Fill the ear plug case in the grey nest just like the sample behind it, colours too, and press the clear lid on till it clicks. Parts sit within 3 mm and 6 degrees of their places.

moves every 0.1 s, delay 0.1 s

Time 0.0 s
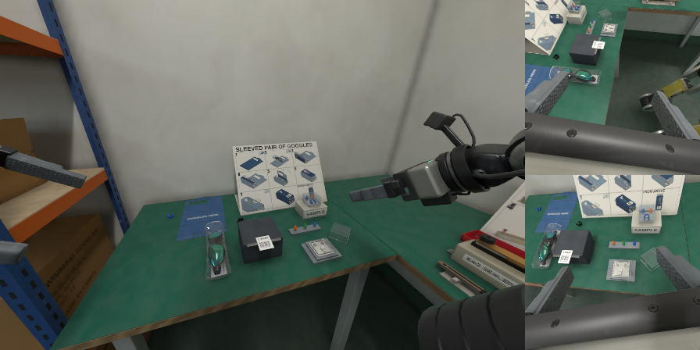C522 R554543332459557571586498551110e609559250 L432530293573558537530522407110e381547221 E463522

hold
B501500497
B503500489
B506500478
B509500467
R501500500 B513499457
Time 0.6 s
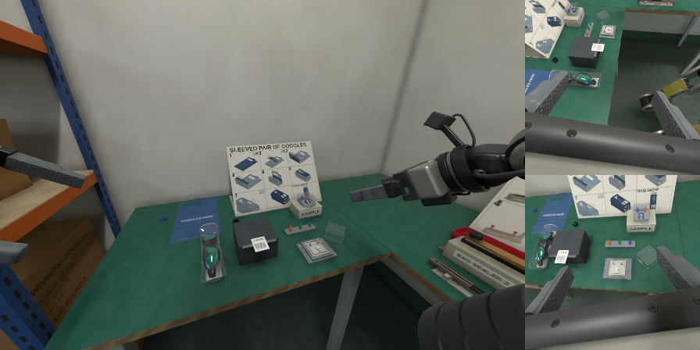C522 R554543332459557571586498551110e609559250 L432530293573558537530522407110e381547221 E463522

L501500501 B515499448
B517499440
B519499433
B521499427
R501501500 B522499423
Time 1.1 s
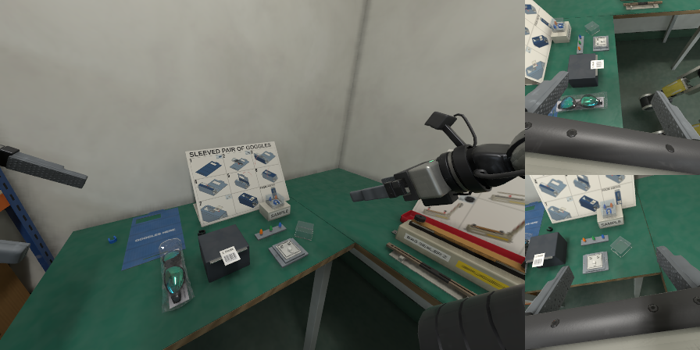C522 R554543332459557571586498551110e609559252 L432530293573558537529522407110e382547217 E463522

B523498420
B523498419
B523498419
B522499422
B521499426
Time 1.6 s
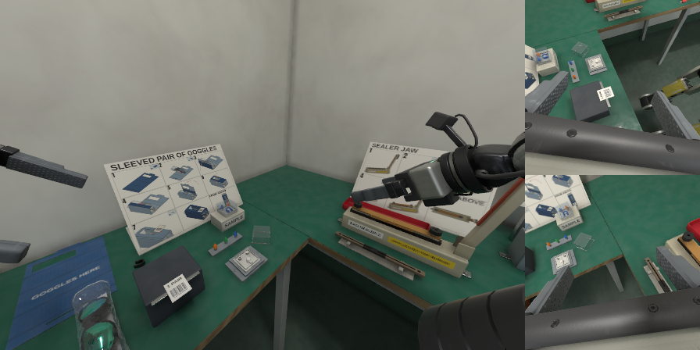C522 R555543331459557571586498551110e609560249 L432530293573558536529522407110e381547221 E463522

B520499431
B518498437
R499500500 B516499444
B513499453
B510500463
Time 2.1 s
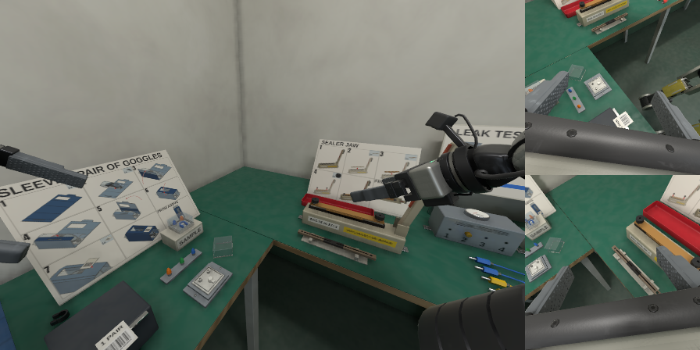C522 R555543331459557571586498551110e609559250 L432530293573558536529522407110e382547218 E463522

B507500474
R500500501 B505500485
R499500501 L499500499
hold
hold
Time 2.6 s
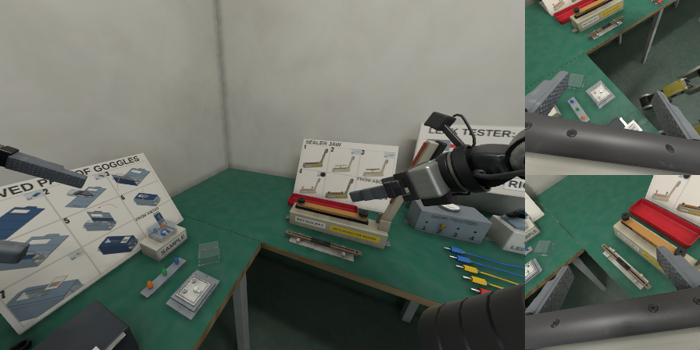C522 R554543332459557571586498551110e609559249 L432530293573558537530522407110e381547221 E463522

hold
hold
R496494504499498499500 L491506497499501502460
R491487509497496498500 L480514494498501505460
R484479516496493496500 L467523491497502508460
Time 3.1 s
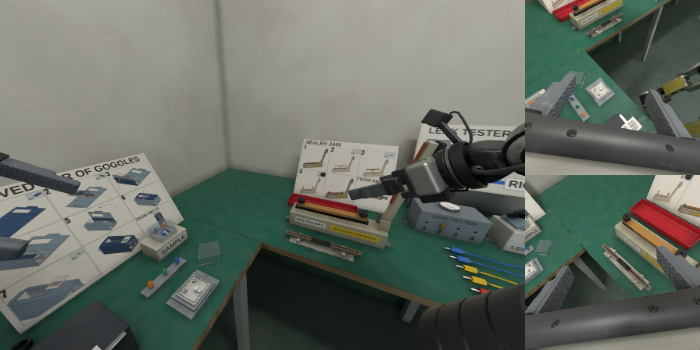C522 R553541333459559570585497553110e609558251 L430531292572560536528522407077e381547220 E463522

R479472521495491495500 L459529488497503510466
R477468523494489495500 L454531486496503511500
R477468523493489495500 L453532485496503511500
R478469523494490495500 L454531483496503511500e494497481
R479471521495491495500 L454531482496504511500e494493480
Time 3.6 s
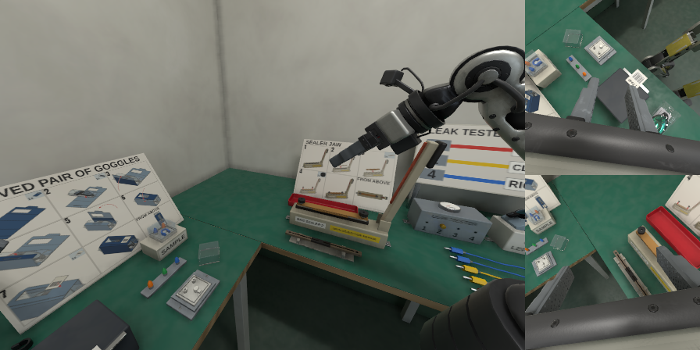C522 R542526344453569555574497567110e609541280 L407547285561574528520520404036e378549212 E463522

R484478516496493496500 L453529481496503512500e494489479
R489486510497495497500 L453529480496503512500e495490480
R495493505 L453528479496503512500e497495482
L454528479496503512500e497493486
L454528478496503512500e498493484
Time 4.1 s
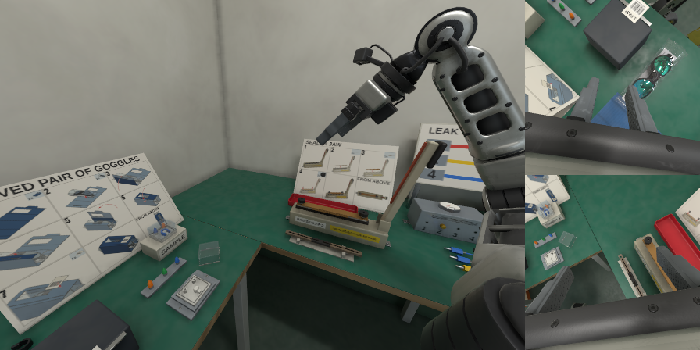C522 R536518350452575546567498574110e598535302 L382563275546587519510517402036e375545202 E463522

L454527477496503512500e498494487
L453526476496503511500
L453526476496503511500
L454526475496503512500
L454526475496503512500
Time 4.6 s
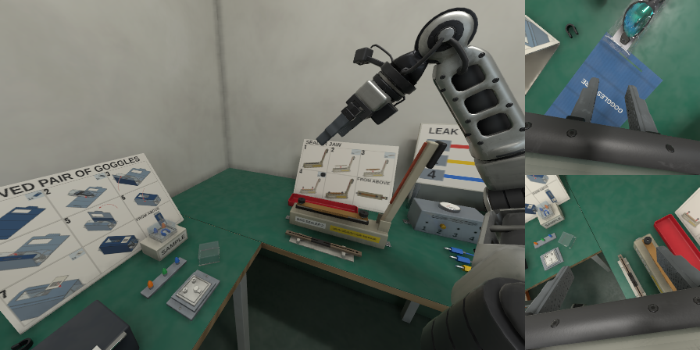C522 R536518350452575546567497574110e598535302 L357577262528595511501511401036e375544195 E463522

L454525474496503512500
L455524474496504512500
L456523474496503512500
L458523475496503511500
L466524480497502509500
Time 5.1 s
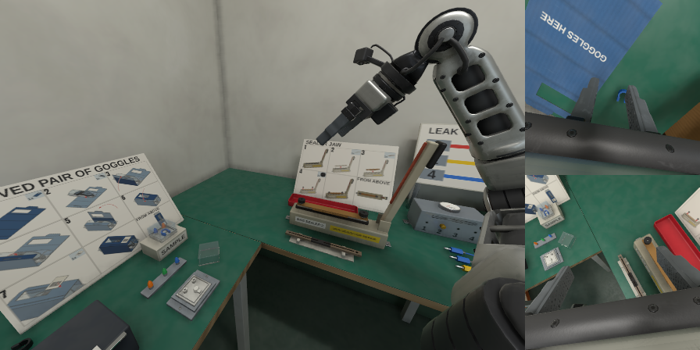C522 R536518350452575546567497574110e598535302 L333590248508600503494503400036e375545192 E463522

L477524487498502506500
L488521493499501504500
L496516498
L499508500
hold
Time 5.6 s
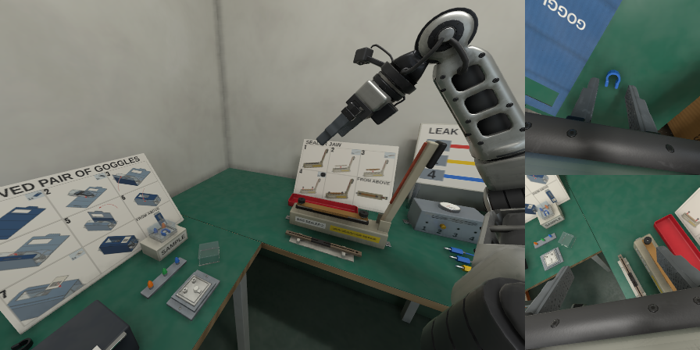C522 R536518350452575546567497574110e598535302 L325600243500600500492500400036e375548192 E463522

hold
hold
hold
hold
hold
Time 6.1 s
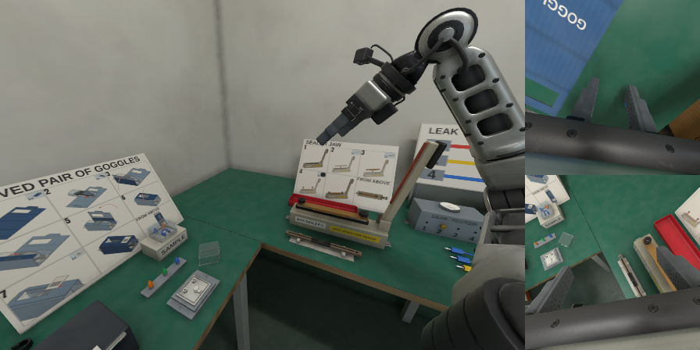C522 R536518350452575546567497574110e598535302 L325600243500600500492500400036e375548192 E463522

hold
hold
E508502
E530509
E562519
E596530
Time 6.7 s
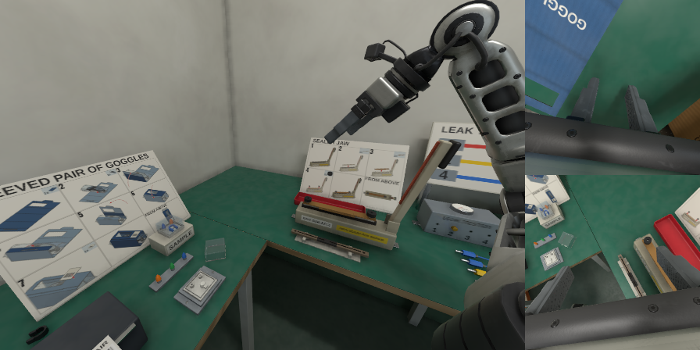C523 R544517347455575549572497570110e603535295 L326600254500600500486500401036e373548199 E466523

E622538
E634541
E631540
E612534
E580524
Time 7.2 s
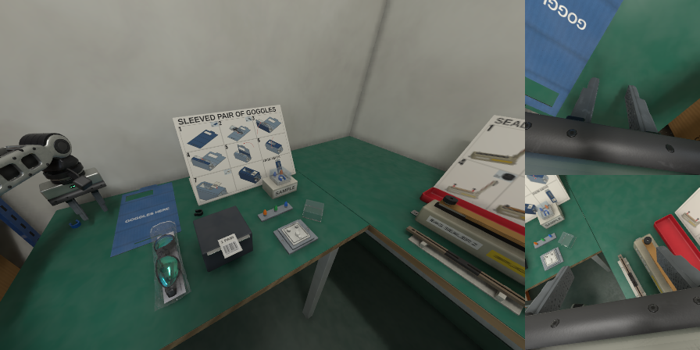C536 R613511289497575566600497508110e624529211 L385594356500600500426500433036e387542284 E506535

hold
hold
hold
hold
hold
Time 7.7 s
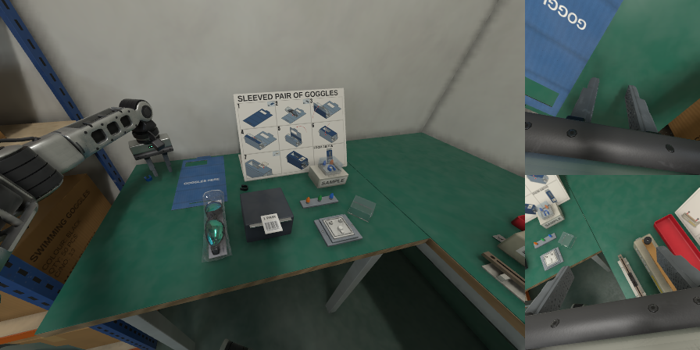C538 R621510270507575566600497492110e621528192 L407593372500600500416500445036e397541300 E515538

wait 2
L489501501501497501500
L476501502502493501500e495496498
L467501503503491502500e494496497
L467501503503491502500e495497496
L473502502502493502500
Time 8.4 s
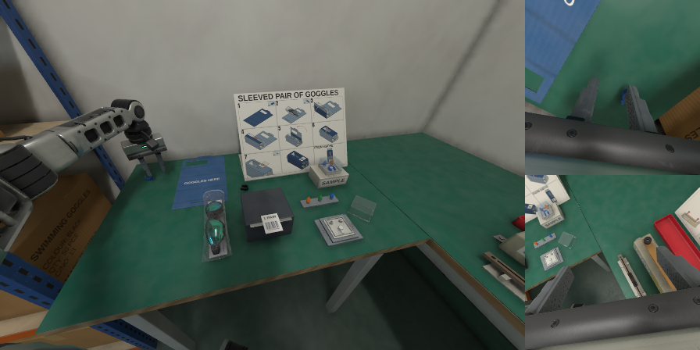C538 R621510270507575566600497492110e621528192 L399593373498600503421500439036e396540299 E515538

L481501502502495502500
L491500501
hold
hold
hold
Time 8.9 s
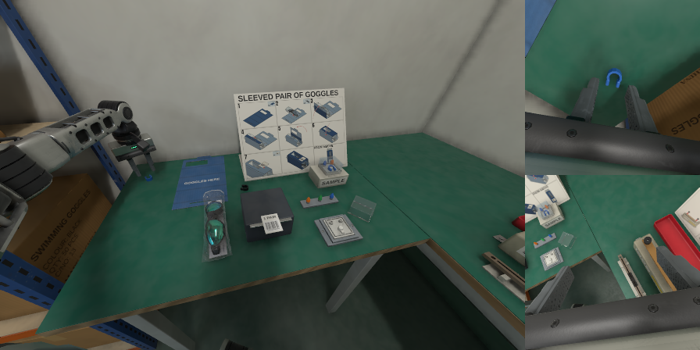C538 R621510270507575566600497492110e621528192 L390594373495600505426500433036e395540298 E515538

L500508500500499500500
L500515499
L500516499
L500512500
L500507500
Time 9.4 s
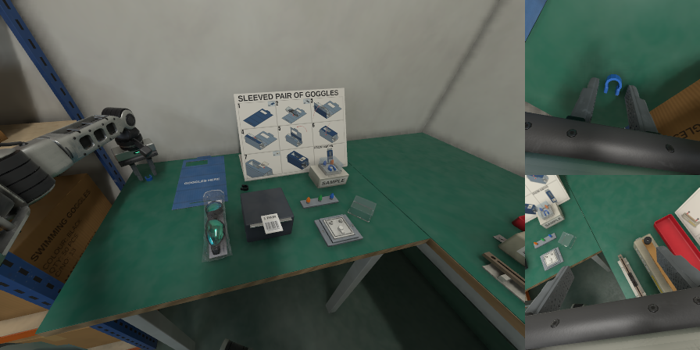C538 R621510270507575566600497492110e621528192 L390600373495600505427500432036e395542298 E515538

hold
hold
L500500500500500500481
hold
hold
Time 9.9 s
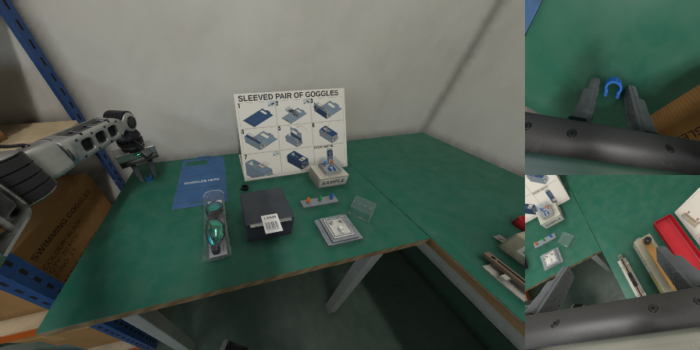C538 R621510270507575566600497492110e621528192 L390600373495600505427500432021e395542298 E515538

hold
L500498500
L500489500
L502478500500501500500
L512472502500507500500
L525473503500515500500
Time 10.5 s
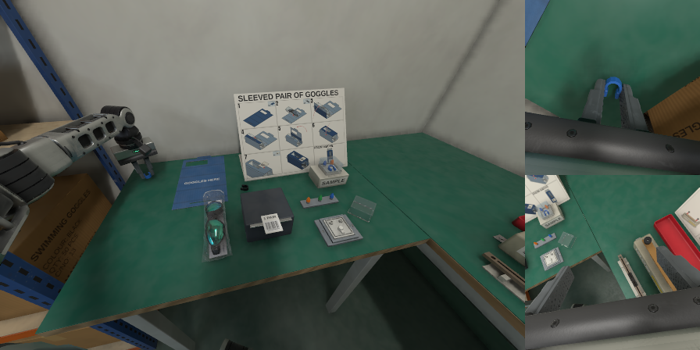C538 R621510270507575566600497492110e621528192 L391594373495600505425500433021e394540298 E515538

L539480503500522500500
L547489503500527500500
L551493502500530500500e508497507
L551493500499530500500
L551491497499530500500
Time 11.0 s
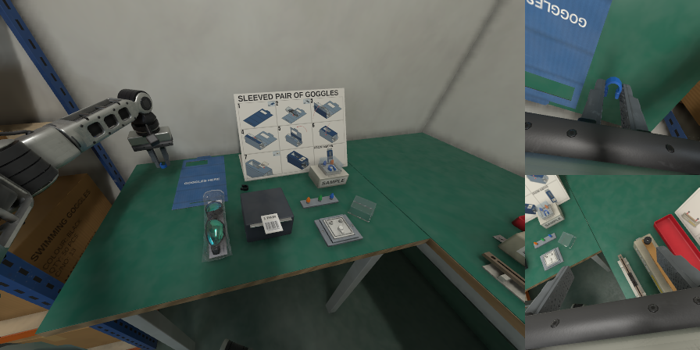C538 R621510270507575566600497492110e621527192 L413586374498600507404500473021e398537301 E515538

L551491495500530499500
L550490494500530499500
L549490493500529500500
L550490492500529500500
L549490490500530500500e517494511
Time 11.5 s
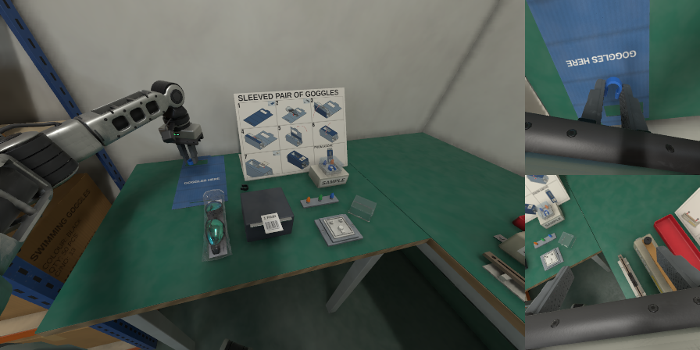C538 R621510270507575566600497492110e621527192 L440580371502600507404500527021e405537306 E515538

L549490489499530500500
L549490488500530500500
L549491487500530499500
L548491486500530499500
L548491485500529500500
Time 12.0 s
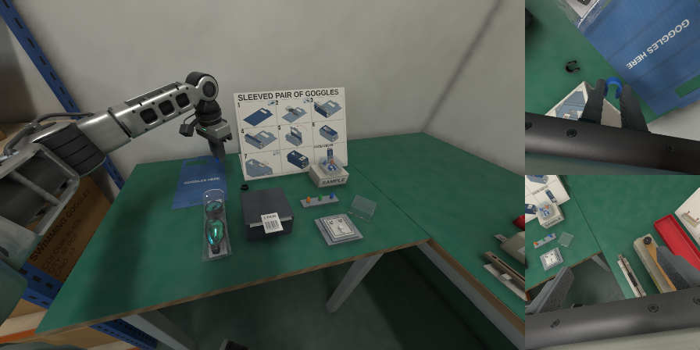C538 R621510270507575566600497492110e621527192 L466575365505600505433500574021e416535311 E515538

L548491484500529500500
L548492483500530500500
L547493482500530500500e530495507
L547494481500529500500e531493506
L546495480500529500500e530493504
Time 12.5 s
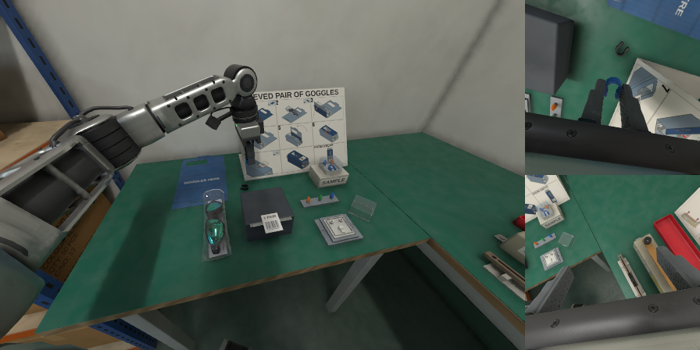C538 R621510270507575566600497492110e621527192 L489571357506600502477500597021e429534315 E515538

L545497479500530499500
L545497477499530499500
L545499476500530500500
L545501475500530500500
L543504474500529500500
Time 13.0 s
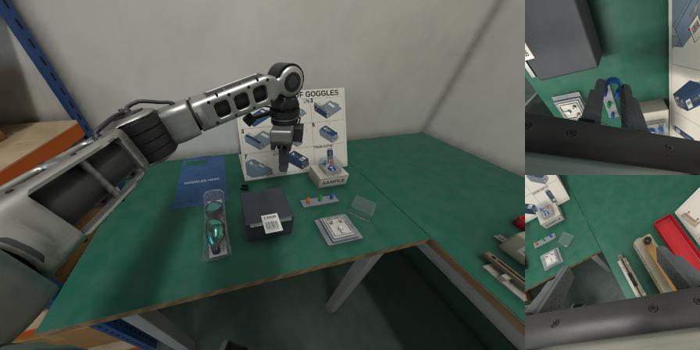C538 R621510270507575566600497492110e621527192 L513570345507600498531500595021e446532316 E515538

L542506472500529500500
L540510470500530499500
L537514469500530499500
L533519469500529500500
L530522469501529500500e526505491
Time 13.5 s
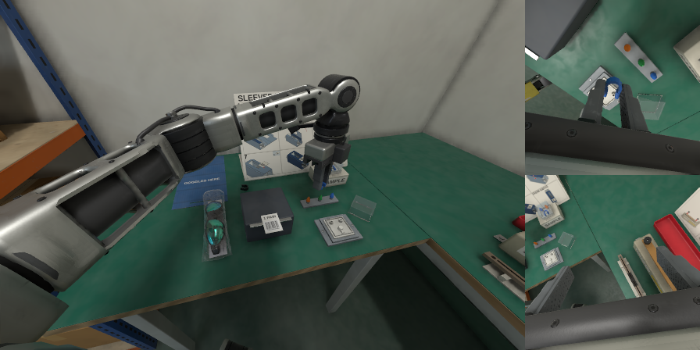C538 R621510270507575566600497492110e621527192 L535574330505600494576500564021e464533312 E515538

L524524471500527499500
L517524475500523499500
L511523482500516500500
L507521489500510500500
L503518496
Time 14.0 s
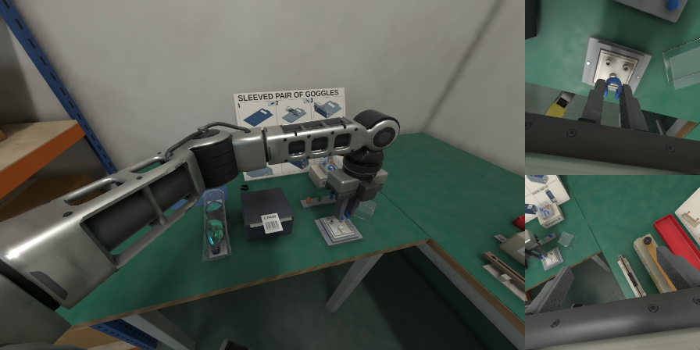C538 R621510270507575566600497492110e621527192 L546586316502600493597500525021e474538308 E515538

L500515498
L500508499500500500500
L500503500
hold
hold
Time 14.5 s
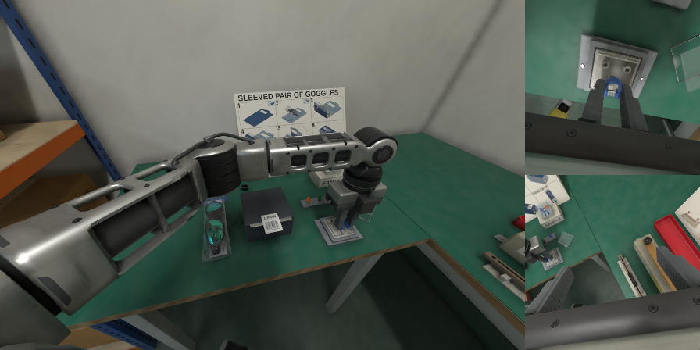C538 R621510270507575566600497492110e621527192 L547592314502600493598500521021e475541307 E515538

L500501499
L499503498
L499505499
L500506500
L500507500
L500506500
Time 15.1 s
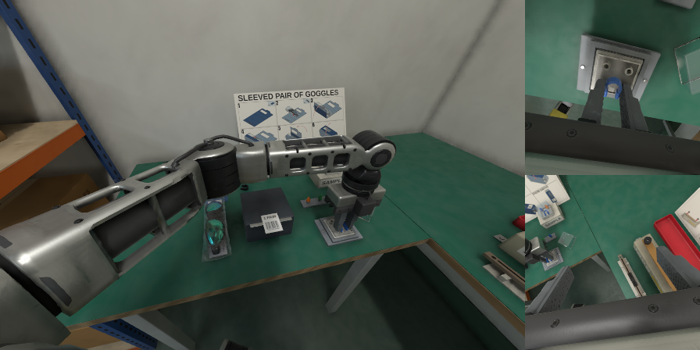C538 R621510270507575566600497492110e621527192 L547594314502600493598500522021e475543307 E515538

hold
L500501500
hold
hold
L500500500500500500510
L500500500500500500504
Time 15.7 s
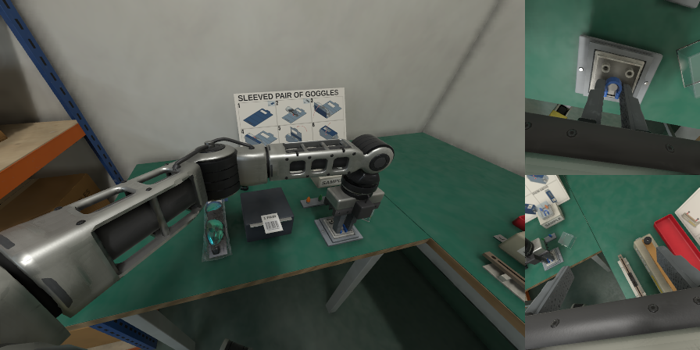C538 R621510270507575566600497492110e621527192 L547596314502600493598500522026e475543307 E515538

R497503503500499500460 L500494500
R490508509500498500460 L500484500
R481515517499497500460 L494476507
R472522525499495500460 L484473520
R466527530499494500465 L475476532
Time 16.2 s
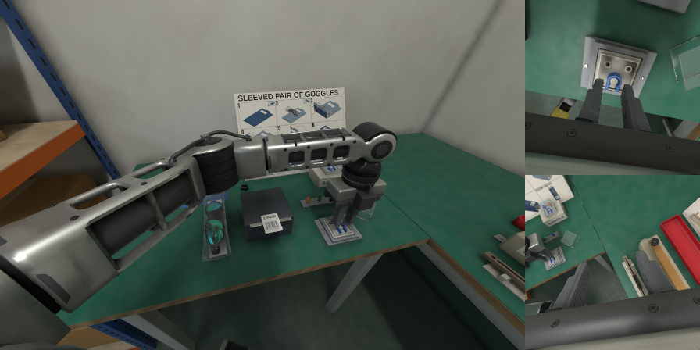C538 R616514275505575566600497496047e621528192 L545589316502600494598500522025e474541308 E515538

R465528531499494500500 L470483538
R465528531498494500500 L468489541
R464528530498494500500 L467491542e478491507
R464528530499494500500 L467491542e481489506
R464529529499494500500 L466491542
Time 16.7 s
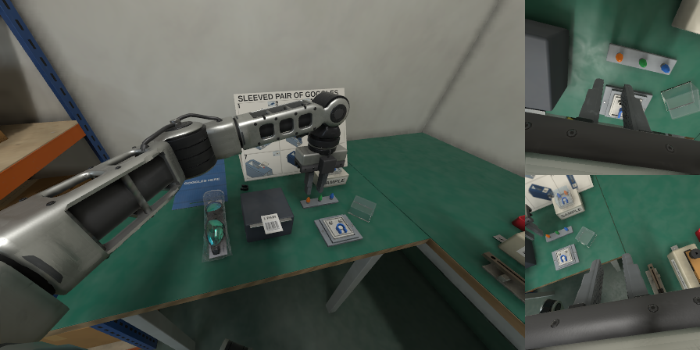C538 R597530292498577564600497507027e623528201 L529581337502600493598500522025e463536313 E515538

R465530529499494500500e501503531 L467492542
R465529529499494501500 L468491541
R464528529499494501500 L473492534
R464530529499494500500 L481495525
R464530528499494500500 L489497515
